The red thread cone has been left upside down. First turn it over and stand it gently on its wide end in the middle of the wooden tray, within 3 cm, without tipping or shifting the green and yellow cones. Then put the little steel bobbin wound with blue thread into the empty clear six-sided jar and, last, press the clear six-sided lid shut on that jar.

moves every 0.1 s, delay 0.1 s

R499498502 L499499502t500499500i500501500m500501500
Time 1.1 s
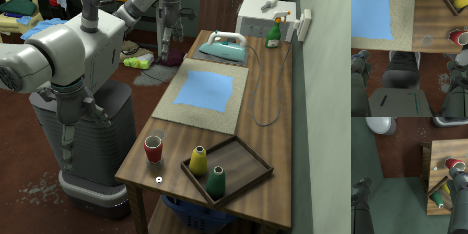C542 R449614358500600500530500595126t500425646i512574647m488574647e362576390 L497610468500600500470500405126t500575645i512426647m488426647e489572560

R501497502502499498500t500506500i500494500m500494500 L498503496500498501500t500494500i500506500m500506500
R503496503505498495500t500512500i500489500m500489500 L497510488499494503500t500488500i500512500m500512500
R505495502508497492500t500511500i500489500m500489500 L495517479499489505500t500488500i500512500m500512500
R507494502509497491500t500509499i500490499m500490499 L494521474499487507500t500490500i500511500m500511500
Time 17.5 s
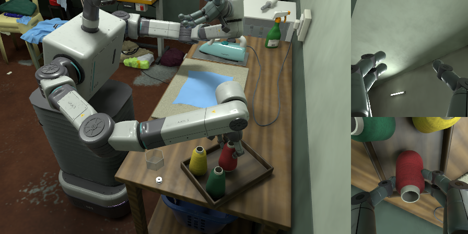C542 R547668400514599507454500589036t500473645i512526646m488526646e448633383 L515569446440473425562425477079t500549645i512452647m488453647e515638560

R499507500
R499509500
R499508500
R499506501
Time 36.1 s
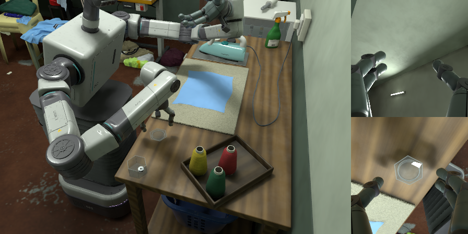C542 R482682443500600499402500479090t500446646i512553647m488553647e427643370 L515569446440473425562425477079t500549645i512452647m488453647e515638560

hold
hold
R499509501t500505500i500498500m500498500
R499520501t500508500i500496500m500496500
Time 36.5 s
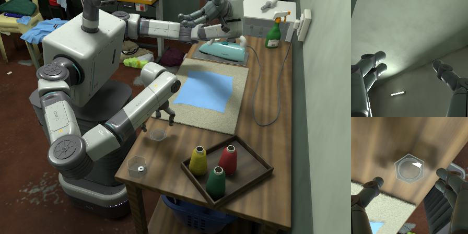C542 R483683444500600500402500478090t500446646i512553647m488553647e428643370 L515569446440473425562425477079t500549645i512452647m488453647e515638560

R499524501t500506500
R499519501t500502500i500495500m500496500
R499514501501500500500i500495500m500495500
R498511501
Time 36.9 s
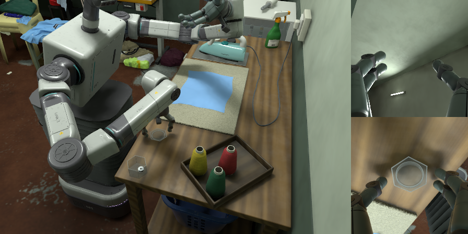C542 R482692444500600500402500478080t500452646i512549647m488549647e426646370 L515569446440473425562425477079t500549645i512452647m488453647e515638560

R499505501500500500500t500502500
Rt500501500i500498500
Rt500503500i500496500m500497500
Rt500503500m500496500
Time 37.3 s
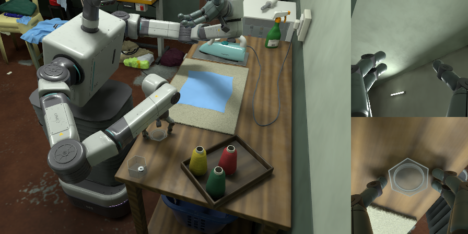C542 R482694444499600500402499478076t500453646i512546646m488546647e426647370 L515569446440473425562425477079t500549645i512452647m488453647e515638560

hold
Rt500503500i500496500m500496500
Rt500503500m500496500
R499498501t500503500i500496500m500496500
R499495501t500503500i500496500m500496500
R500488501t500503500i500496500m500496500
R499480500t500503500i500496500m500496500
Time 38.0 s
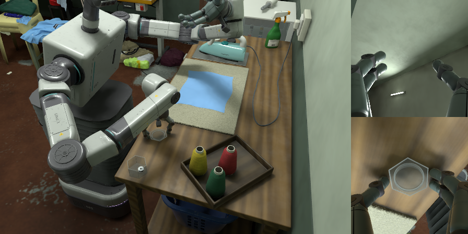C542 R482694444500600500402500478067t500457646i512541646m488541646e426647370 L515569446440473425562425477079t500549645i512452647m488453647e515638560

R498472496t500502500i500498500m500498500
R495469490t500505500i500495500m500495500
R490474476t500505500i500495500m500495500
R491485477t500505500i500495500m500495500
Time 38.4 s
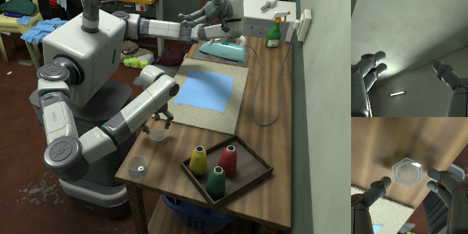C542 R481683441500600500402500478060t500461646i512537646m488537646e425644369 L515569446440473425562425477079t500549645i512452647m488453647e515638560

Rt500505500i500495500m500495500
R499499500t500505500i500495500m500495500
Rt500505500i500495500m500495500
Rt500505500i500495500m500495500
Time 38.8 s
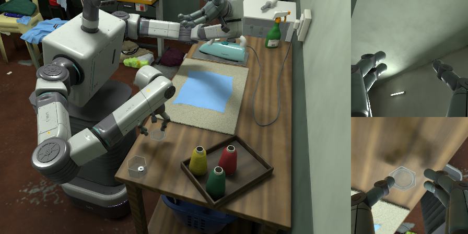C542 R479681436500600500402500478048t500467646i512531646m488532646e419642367 L515569446440473425562425477079t500549645i512452647m488453647e515638560

R499498501t500505500i500495500m500495500
Rt500505500i500495500m500495500
Rt500505500i500495500m500495500
Rt500505500i500495500m500495500
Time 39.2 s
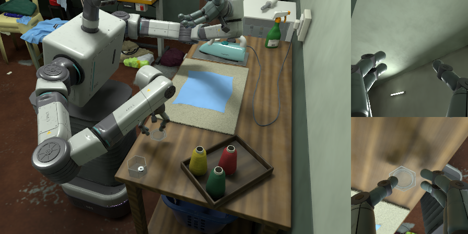C542 R479681436500600500402500478037t500472646i512526646m488526646e419642367 L515569446440473425562425477079t500549645i512452647m488453647e515638560

Rt500505500i500495500m500495500
Rt500505500i500496500m500495500
Rt500505500i500496500m500495500
Rt500505500i500496500m500495500
